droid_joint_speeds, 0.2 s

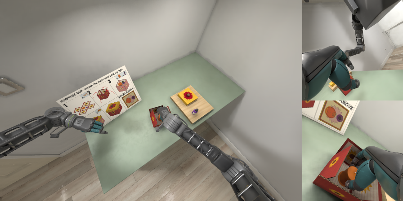R joints 17 29 -48 116 7 -74 38, 459 -73 44, 3 -5 -100, 96 29 2, 35, tips 15 22 124, 24 72 125, 6 72 125, -10 43 56. L joints 92 84 -123 110 -17 69 65, 325 257 183, -14 -60 -79, 14 77 -62, 20, tips 15 -23 124, 15 -72 126, 6 -43 74, -10 -41 66. Torso joints 469. Base. Head 0 62. Camera 224 0 734, 47 0 -88, 0 -100 0

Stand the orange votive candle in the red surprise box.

[-0.02, -0.01, -0.01, -0.04, -0.02, 0.04, 0.01, 0.79, 0.000, 0.000, 0.000, 0.000, 0.000, 0.000, 0.000, 0.000, 0.000, 0.000, 0.000, 0.000, 0.00, 0.00, 0.00, 0.00, 0.00, 0.00, 0.00, 0.79, 0.000, 0.000, 0.000, 0.000, 0.000, 0.000, 0.000, 0.000, 0.000, 0.000, 0.000, 0.000, 0.000, 0.000, 0.000, 0.00, 0.00, 0.00]
